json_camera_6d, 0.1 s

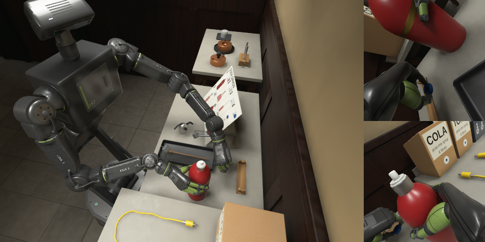R 79 240 910, 86 7 51, 34 68 -65, 90, tips 15 -7 124, 21 102 125, 4 95 126, -13 97 122, -28 99 105. L 203 222 1019, 41 66 63, 11 -72 69, 14, tips 15 -26 124, 15 -65 125, 7 -44 65, -10 -41 58, -22 -41 52. Base. Camera 966, 1 -69 -72
{"right": {"position": [0.079, 0.240, 0.910], "rotation": [0.390, -0.733, -0.557, 0.337, 0.677, -0.655], "gripper": 0.090, "thumb": [0.015, -0.007, 0.124], "index": [0.021, 0.102, 0.125], "middle": [0.004, 0.095, 0.126], "ring": [-0.013, 0.097, 0.122], "little": [-0.028, 0.099, 0.105]}, "left": {"position": [0.203, 0.222, 1.019], "rotation": [-0.905, 0.215, 0.368, 0.107, -0.720, 0.685], "gripper": 0.014, "thumb": [0.015, -0.026, 0.124], "index": [0.015, -0.065, 0.125], "middle": [0.007, -0.044, 0.065], "ring": [-0.010, -0.041, 0.058], "little": [-0.022, -0.041, 0.052]}, "base": [0.000, 0.000, 0.000]}

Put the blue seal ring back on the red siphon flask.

{"right": {"position": [0.079, 0.240, 0.910], "rotation": [0.394, -0.731, -0.557, 0.338, 0.679, -0.652], "gripper": 0.075, "thumb": [0.016, 0.033, 0.125], "index": [0.021, 0.088, 0.128], "middle": [0.004, 0.076, 0.125], "ring": [-0.012, 0.091, 0.122], "little": [-0.028, 0.099, 0.106]}, "left": {"position": [0.197, 0.189, 0.978], "rotation": [-0.897, 0.172, 0.407, 0.171, -0.714, 0.679], "gripper": 0.000, "thumb": [0.016, -0.032, 0.123], "index": [0.016, -0.058, 0.123], "middle": [0.007, -0.044, 0.065], "ring": [-0.010, -0.041, 0.058], "little": [-0.021, -0.040, 0.053]}, "base": [0.000, 0.000, 0.000]}
